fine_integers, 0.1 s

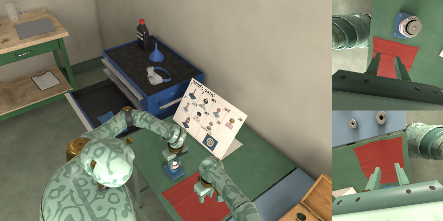R 433 -104 1016, 0 0 -100, -100 0 0, 36. L 425 103 1013, 0 0 -100, 100 -1 0, 36. Base. Camera -34 -481 2050, 42 60 -68, 82 -57 0
43252,-10415,101610,-22244,22162,-58,3600,42460,10302,101310,-22275,-22152,37,3574,0,0,0

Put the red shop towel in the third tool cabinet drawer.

43280,-10317,101600,-22254,22172,-70,3600,42493,10388,101283,-22281,-22157,56,3574,-15,-1484,-4
